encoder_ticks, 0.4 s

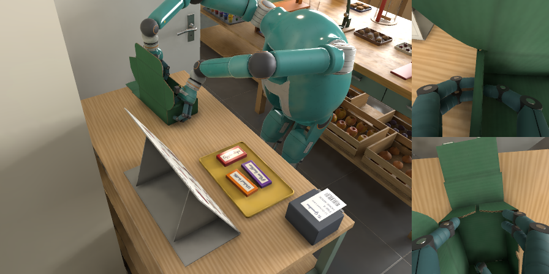R joints 116 58 -106 70 -64 77 28, 585 -263 87, -2 -1 -100, -100 -3 2, 75, tips 0 -46 146, 12 47 147, -12 46 147. L joints 113 21 -102 81 -119 69 15, 600 -42 19, 63 11 -77, 16 -99 -1, 7, tips 0 11 127, 12 -13 129, -12 -14 129. Torso joints 454. Base. Camera 1040 992 888, -38 -66 -65, -87 48 2
3365,2708,839,2850,1315,2927,2367,75,0,-46,146,12,47,147,-12,46,147,3338,2287,888,2965,694,2835,2223,7,0,11,127,12,-13,129,-12,-14,129,454,0,0,2048

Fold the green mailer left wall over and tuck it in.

3365,2707,838,2847,1318,2934,2364,74,0,-44,146,12,48,147,-12,46,147,3346,2295,878,2998,655,2837,2257,1,0,10,126,12,-9,128,-12,-9,128,453,0,0,2048
